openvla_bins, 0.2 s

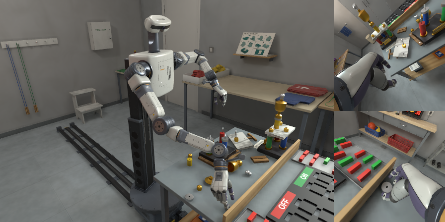R 274 398 933, 37 92 14, -54 34 -77, 33, tips 15 14 124, 15 80 125, 6 43 74, -10 40 66, -21 39 60. L 388 -50 1577, 3 92 39, -68 -26 68, 25, tips 15 -19 124, 15 -75 125, 6 -43 74, -10 -40 66, -22 -40 59. Base. Camera 775, -3 -92 -38

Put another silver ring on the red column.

128 141 133 128 126 127 75 128 132 128 128 125 128 128 128 128 128 128 128 128 128 128 128 128 128 128 128 128 66 128 128 128 128 128 128 128 128 128 128 128 128 128 128 128 128 128 128
